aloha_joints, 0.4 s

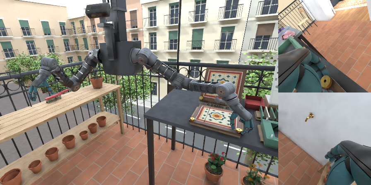R joints 33 26 -14 116 25 -104 23, 557 -244 214, 0 0 -100, 100 0 0, 96, tips 15 -12 123, 21 106 124, 4 106 125, -13 107 122. L joints -25 45 61 74 37 -64 11, 214 877 45, -1 0 -100, -45 -89 1, 34, tips 15 -23 124, 23 -72 125, 6 -73 125, -10 -42 60. Torso joints 326. Base. Camera 1009 719 533, -82 -45 -36, -46 89 -6
[-0.438, 0.790, 1.071, 1.290, 0.640, -1.115, 0.193, 0.36, 0.015, -0.023, 0.124, 0.023, -0.072, 0.125, 0.006, -0.073, 0.125, -0.010, -0.042, 0.060, 0.578, 0.455, -0.243, 2.019, 0.434, -1.807, 0.406, 1.00, 0.015, -0.012, 0.123, 0.021, 0.106, 0.124, 0.004, 0.106, 0.125, -0.013, 0.107, 0.122, 0.326, 0.000, 0.000, 0.000]

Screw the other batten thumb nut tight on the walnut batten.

[-0.147, 0.844, 0.841, 1.197, 0.067, -1.495, 1.138, 0.36, 0.015, -0.022, 0.125, 0.023, -0.071, 0.126, 0.006, -0.072, 0.126, -0.010, -0.040, 0.065, 0.577, 0.454, -0.243, 2.019, 0.434, -1.807, 0.407, 1.00, 0.015, -0.012, 0.123, 0.021, 0.106, 0.124, 0.004, 0.106, 0.125, -0.013, 0.107, 0.122, 0.326, 0.000, 0.000, 0.000]
